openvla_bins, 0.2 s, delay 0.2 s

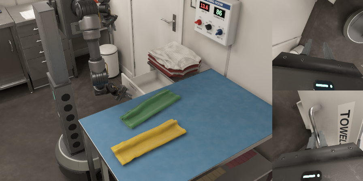R -48 42 2121, 69 28 67, 52 -83 -19, 12. L -193 -494 2405, 27 71 65, -63 64 -44, 38. Base. Camera 1959, -4 -81 -58

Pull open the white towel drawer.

125 129 127 128 128 128 1 128 128 128 128 128 128 88 128 128 128
